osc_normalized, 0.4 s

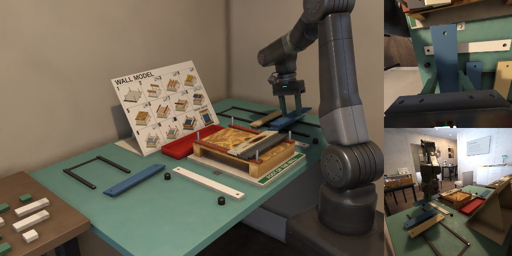R 449 -186 86, -19 -4 -98, 95 24 -19, 51. Base. Camera -444 788 534, 80 -48 -36, -53 -85 -5

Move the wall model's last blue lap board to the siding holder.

[0.069, -0.483, -0.289, 0.000, 0.000, 0.000, 0.28, 0.000, 0.000, 0.000]
